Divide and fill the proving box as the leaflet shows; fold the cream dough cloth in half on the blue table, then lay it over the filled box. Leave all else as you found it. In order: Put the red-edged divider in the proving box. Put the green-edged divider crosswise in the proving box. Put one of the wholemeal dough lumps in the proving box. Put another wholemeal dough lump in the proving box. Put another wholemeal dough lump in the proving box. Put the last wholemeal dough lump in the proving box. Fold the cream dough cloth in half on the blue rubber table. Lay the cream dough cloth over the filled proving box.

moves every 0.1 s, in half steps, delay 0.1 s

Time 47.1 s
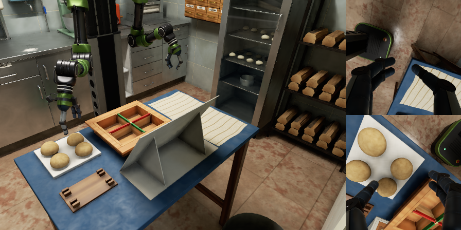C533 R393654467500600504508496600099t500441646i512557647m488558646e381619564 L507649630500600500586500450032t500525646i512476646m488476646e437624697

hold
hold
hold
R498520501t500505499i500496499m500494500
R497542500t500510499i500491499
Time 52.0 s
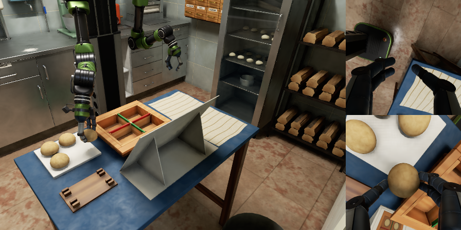C533 R416656455501600503507497600054t500464645i512536646m488536646e390615551 L507650629500600500586500450032t500525646i512476646m488476646e438629697

R628492583
R629496584
R628496583
R630496582
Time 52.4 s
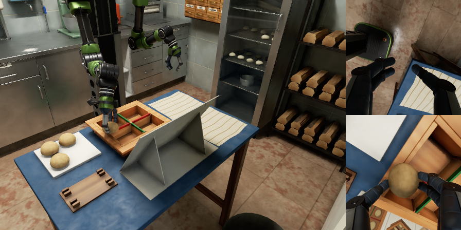C533 R438655468500600503508497600052t500465645i512535646m488535646e398618558 L507650629500600500586500450032t500525646i512476646m488476646e438629697

R628498583
R629498584
R624506581t500510498i500491499m500492499
R616520575
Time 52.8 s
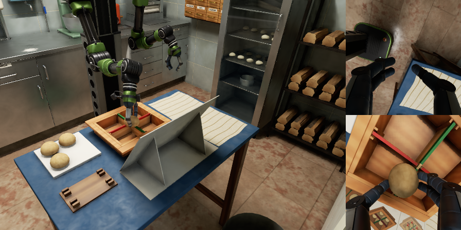C533 R460655482500600503508497600051t500466645i512534646m488534646e406617563 L507650629500600500586500450032t500525646i512476646m488476646e438629697

R590544560501500502500
R558568540
R528582521
R509582508
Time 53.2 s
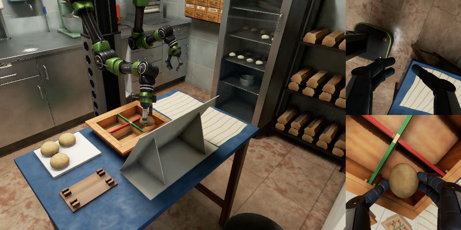C533 R474664491499600503508497600050t500466645i512534647m488533646e413616566 L507650630500600500586500450032t500525646i512476646m488476646e438629697

R501566502
R498538501
hold
hold
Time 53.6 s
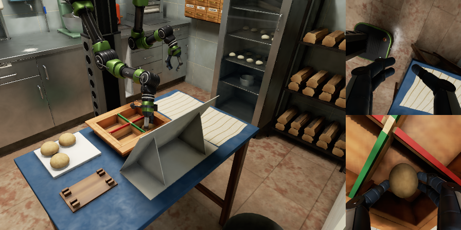C533 R475674491500600504508496600049t500467645i512533646m488533646e413616566 L507650630500600500586500450032t500525646i512476646m488476646e437629697

hold
hold
R498498501t500505500i500496500m500497500
R498492501t500499500i500500501m500500501
R498468501t500498500i500502500m500502500
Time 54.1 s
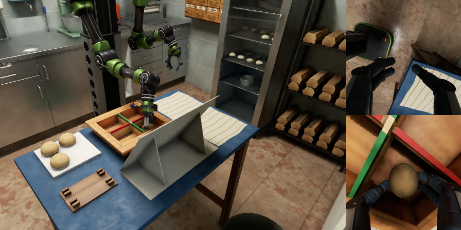C533 R475674491500600504508496600050t500466645i512533647m488533646e413616566 L507650630500600500586500450032t500525646i512476646m488476646e438629697

R497440500t500497500i500503500m500503500
R492412496t500497500i500504500m500504500
R480402488t500491500i500509500m500509500
R449420467500502500500t500483500i500516500m500517500
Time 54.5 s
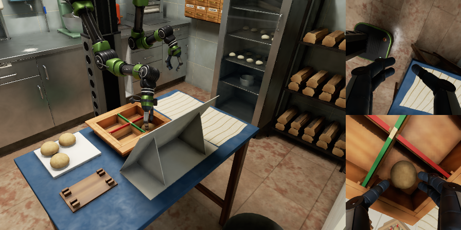C533 R474664491500600503507497600057t500463645i512537647m488537647e413616566 L507650630500600500586500450032t500525646i512476646m488476646e438629697

R418446446502504499500t500480500i500520499m500520499
R392474429502506499500t500485500m500515499
R380488421500508500500m500508500
R376496416500508500500i500503500
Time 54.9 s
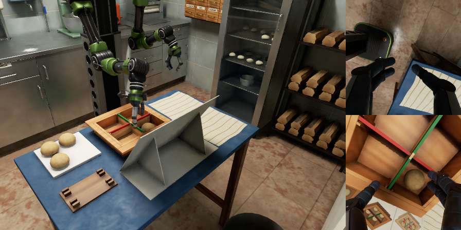C533 R461655482501600504510496599096t500443645i512556646m488556646e409616563 L507650630500600500586500450032t500525646i512476646m488476646e438629697

R375498417
R375498417500506500500t500499500
R375498417498508501500
R376498416498508501500
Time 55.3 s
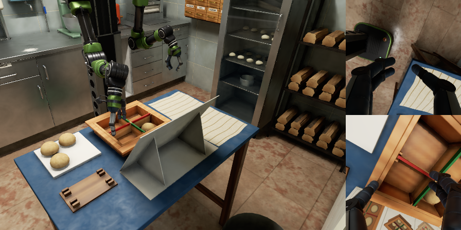C533 R441655468501600504514496599099t500441645i512558647m488558647e401616557 L507650630500600500586500450032t500525646i512476646m488476646e438629697

R376498416498508501500
R375498417500508500500
R376498419
R376498419497506500500
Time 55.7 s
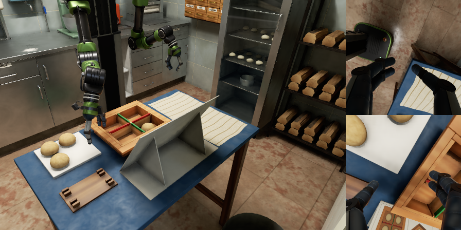C533 R420655453501600504518496598100t500441645i512558647m488558647e395613550 L507650629500600500586500450032t500525646i512476646m488476646e437629697

R376498419497508500500
R377504420
R384510422500508500500
R407524440
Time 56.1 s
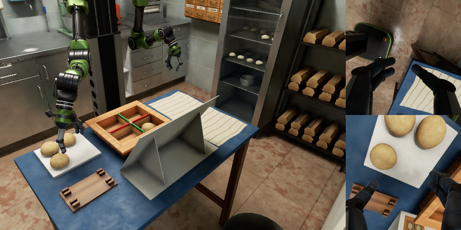C533 R400656439501600504522496597100t500441645i512558647m488558647e388608540 L507650629500600500586500450032t500525646i512476646m488476646e437629697

R435532458
R465528480497502500500
hold
hold
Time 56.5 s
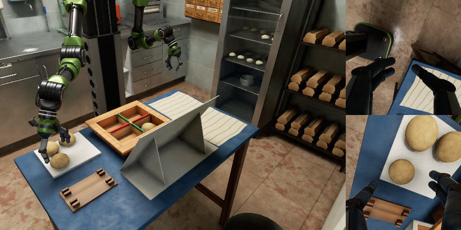C533 R389661432502600504524495597100t500441645i512558647m488558647e383601533 L507650629500600500586500450032t500525646i512476646m488476646e438629697

hold
hold
hold
R501522502t500508500i500492500m500492500
R501546502500500503500t500512500i500488500m500489500
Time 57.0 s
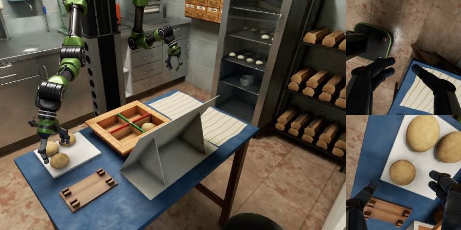C533 R389661432502600503524496597100t500441645i512558647m488558647e382601533 L507650629500600500586500450032t500525646i512476646m488476646e438629697

R503562503t500512500i500488500m500489500
R503560503t500512500i500488500m500489500
R500540503t500512500i500488500m500489500
R500520503t500512500i500488500m500488500
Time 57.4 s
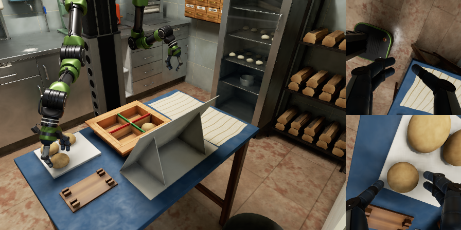C533 R389670432500600504524496597074t500454646i512545647m488546647e383600532 L507650629500600500586500450032t500525646i512476646m488476646e438629697

Rt500512500i500488500m500488500
Rt500501500i500499500m500499500
Rt500504499i500497499m500498499
Rt500508498i500494499m500495499
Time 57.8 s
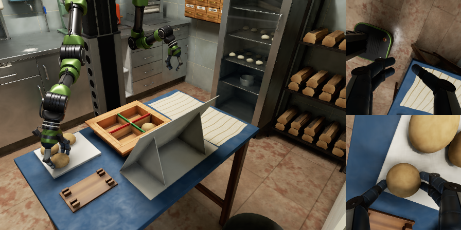C533 R389672432500600503524497597060t500461646i512538647m488538647e383599531 L507650630500600500586500450032t500525646i512476646m488476646e437629697

Rt500511498i500492499m500493499
hold
R501484504t500510499i500491499m500492499
R501458504m500492499
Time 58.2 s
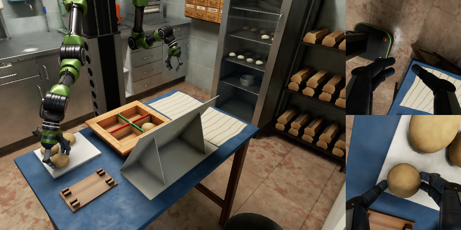C533 R389673431500600503524497597058t500463645i512538646m488538646e383599531 L507650629500600500586500450032t500525646i512476646m488476646e438629697

R505428506i500491499
R516406513
R540408526500498500500
R573432546500494500500
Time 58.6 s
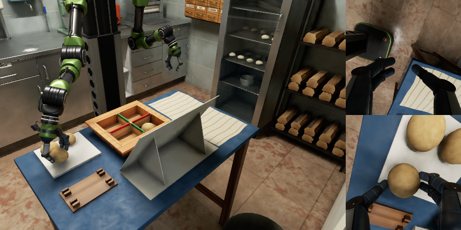C533 R390664432500600503524497597056t500464645i512537646m488537646e383602533 L507650629500600500586500450032t500525646i512476646m488476646e438629697

R600460562500492500500t500510499i500491499m500492499
R617480573500490500500
R624490575502490499500
R626494577502490499500
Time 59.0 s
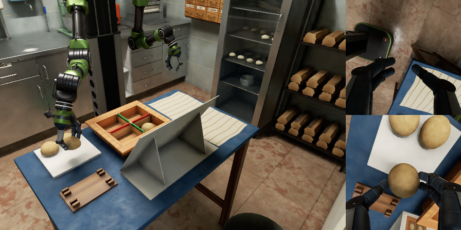C533 R404655441500600503521497598053t500465645i512536646m488536646e389607540 L507650629500600500586500450032t500525646i512476646m488476646e438629697

R626496577502490499500
R626498577500490500500
R626498577500490500500
R626498577500490500500
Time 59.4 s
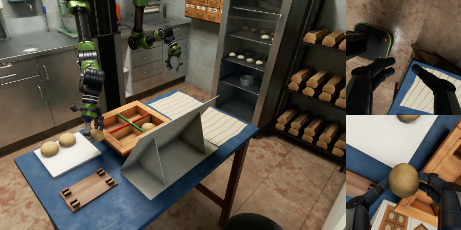C533 R425655453500600503515497599052t500466645i512535646m488535646e396612548 L507650629500600500586500450032t500525646i512476646m488476646e438629697

R620506574502490499500t500510498i500491499m500491499
R607526567502490499500
R584550552
R551572533
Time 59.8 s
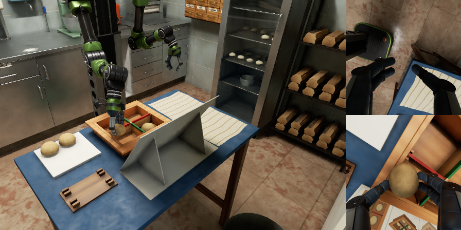C533 R445657465500600503509497600051t500466645i512534646m488534646e403614554 L507650629500600500586500450032t500525646i512476646m488476646e438629697

R524580516500498500500
R506578508
R501560504
R500536503
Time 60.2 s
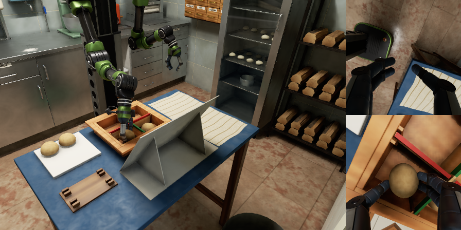C533 R452669469500600504507496600050t500467645i512534646m488534646e405614556 L507650629500600500586500450032t500525646i512476646m488476646e437629697

hold
hold
hold
hold
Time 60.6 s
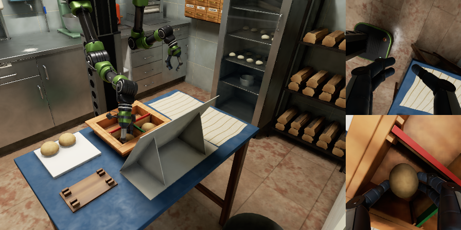C533 R452674469500600504507496600049t500467645i512533646m488533646e405614556 L507650630500600500586500450032t500525646i512476646m488476646e437629697

R498498501t500507499i500494499m500495499
R498490501t500502500i500498500m500498500
R498466501t500499500i500501500m500501500
R497436503t500498500i500502500m500502500
R488408502500506500500t500497500i500504500m500504500
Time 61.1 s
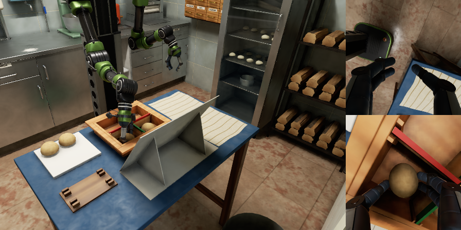C533 R452671469500600504507496600052t500465645i512534647m488534646e405614556 L507650629500600500586500450032t500525646i512476646m488476646e438629697

R473398502500516500500t500496500i500505500m500505500
R435420500500538500500t500487500i500512500m500512500
R397450496500560500500t500480500i500519500m500519500
R367478495500578500500t500481500i500518500m500518500
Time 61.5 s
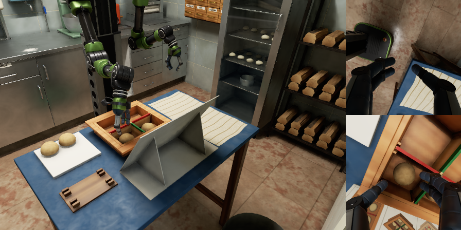C533 R446657469501600503520497598068t500457645i512542647m488542647e404615556 L507650630500600500586500450032t500525646i512476646m488476646e437629697

R356490494500584500500
R351496495500588500500
R350498496501588502500t500498500
R350500496501588502500i500501500m500501500
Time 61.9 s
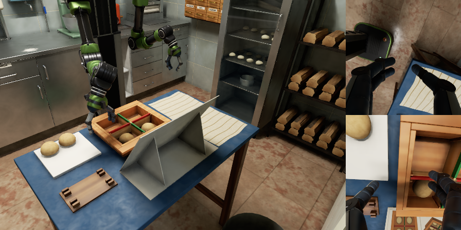C533 R423655467503600502563496578098t500442645i512557647m488557647e397617557 L507650629500600500586500450032t500525646i512476646m488476646e438629697

R351500495501588502500
R351504495501588502500
R357510495501584502500
R384526496501568502500
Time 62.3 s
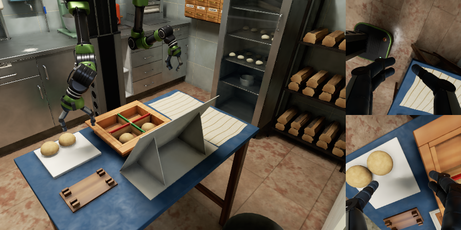C533 R398655466504600501593496537099t500441645i512558647m488558647e390617554 L507650629500600500586500450032t500525646i512476646m488476646e438629697

R418536499500548503500
R453530500500528503500
R479516502
hold
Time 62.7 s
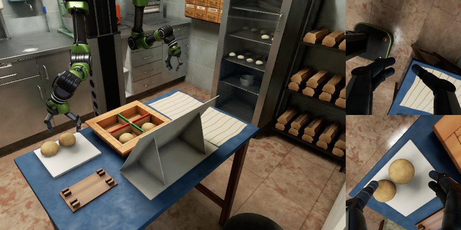C533 R384661465504600500599496511099t500441645i512558647m488558647e385616552 L507650629500600500586500450032t500525646i512476646m488476646e438629697

hold
hold
R501522504t500509500i500492500m500492500
R501546504t500512500i500489500m500488500
R501564504t500512500i500489500m500488500
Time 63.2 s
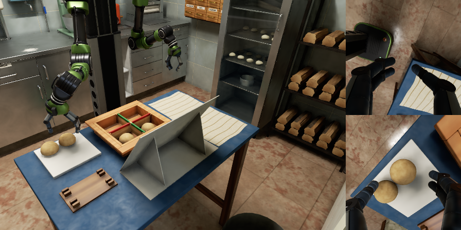C533 R384662466503600500599497510096t500443645i512556647m488556647e384616552 L507650629500600500586500450032t500525646i512476646m488476646e438629697

R500562503t500512500i500489500m500488500
R500542503t500512500i500488500m500488500
R500522503t500512500i500488500m500488500
R500506503499498498500t500512500i500488500m500488500
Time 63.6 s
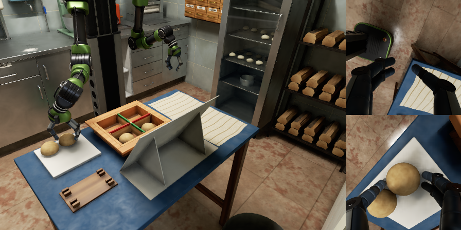C533 R384672466503600501599497510066t500458645i512542647m488541647e384617552 L507650629500600500586500450032t500525646i512476646m488476646e438629697

Rt500502500i500499500m500499500
Rt500505499i500497499m500497499
Rt500509498i500494499m500494499
Rt500510498i500493499m500492499
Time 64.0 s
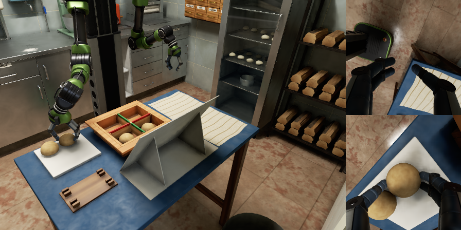C533 R384672466504600500599497510060t500461646i512539647m488539647e384617553 L507650630500600500586500450032t500525646i512476646m488476646e438629697

Rt500511498i500492499m500491499
R500482503t500510499
R500454503i500492499
R509422508500496500500
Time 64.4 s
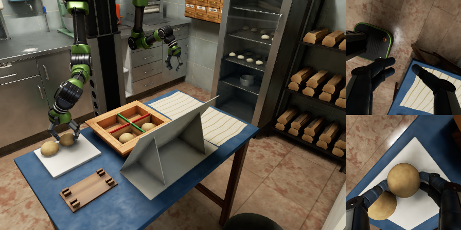C533 R384672466504600500599496511056t500464645i512538646m488537646e384617553 L507650629500600500586500450032t500525646i512476646m488476646e438629697

R524402516500488500500
R552408537500470500500
R586436558500452500500t500510499i500491499m500490499
R613466577500436500500
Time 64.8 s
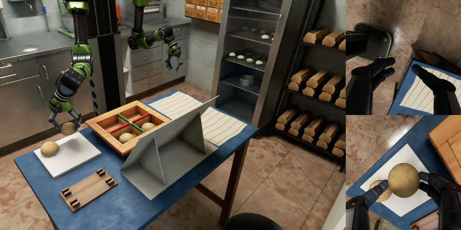C533 R389658469504600500598496520054t500465645i512536646m488536646e385618554 L507650629500600500586500450032t500525646i512476646m488476646e438629697

R628486586500428500500
R632494587500424500500
R633498589500424500500
R633498589502424499500
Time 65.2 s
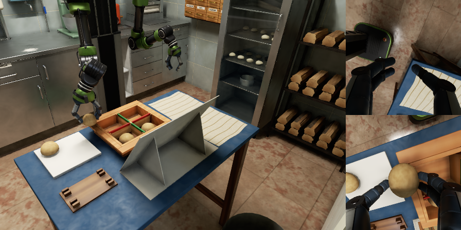C533 R410655482503600502582497558052t500466645i512535646m488535647e390623566 L507650629500600500586500450032t500525646i512476646m488476646e438629697

R633498589502424499500
R632498587502424499500
R632498587502424499500
R628506586500426500500
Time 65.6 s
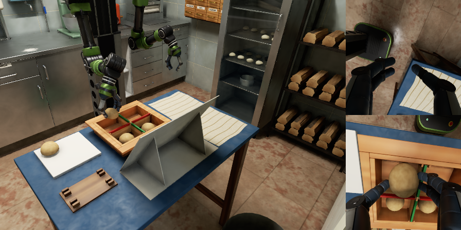C533 R433655497501600503549497587051t500466645i512535646m488534647e392626576 L507650630500600500586500450032t500525646i512476646m488476646e438629697

R622518582500430500500
R599542568502442499500
R564568545500462497500t500510498i500492499m500491499
R534584524500480497500
